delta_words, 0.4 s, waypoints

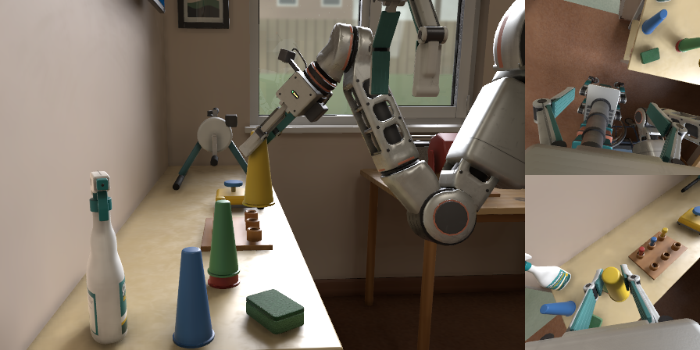R -15 115 937, -64 70 32, 44 0 90, 37. L 167 9 576, 0 100 0, -7 0 100, 144. Camera 399, 0 18 98, 100 0 0

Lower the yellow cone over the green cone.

R left 72 up 28 near 25 tipaway 0 close 5 L right 0 tipaway 0
